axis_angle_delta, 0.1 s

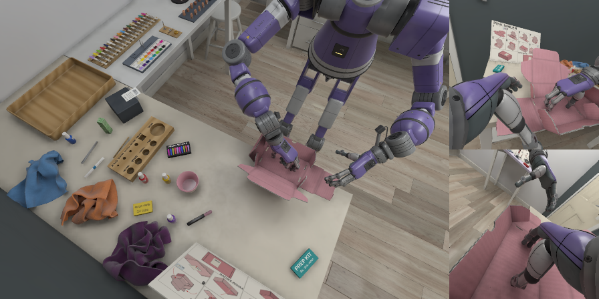R 469 -1 797, 5 1 -100, 10 100 1, 73, tips 15 2 124, 24 89 125, 6 90 125, -10 40 66. L 429 166 865, 5 -72 -69, -100 -2 -5, 96, tips 15 20 119, 21 -114 119, 4 -115 120, -13 -115 117. Base. Camera 958 24 1700, -41 -26 -88, -51 86 -2

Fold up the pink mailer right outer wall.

right position: -0.1 -0.2 -1.0; rotation: -0.98 0.19 -0.04 0.7; thumb: 0.0 0.2 0.0; index: -0.1 0.3 0.0; middle: 0.0 0.0 0.0; ring: 0.0 0.0 0.0
left position: 0.2 -0.1 -1.6; rotation: -0.50 0.20 0.85 6.7; gripper: 9.6; thumb: 0.0 0.3 -0.3; index: 0.0 -0.4 -0.3; middle: 0.0 -0.3 -0.3; ring: 0.0 -0.4 -0.3
base: 0.0 0.0 0.0
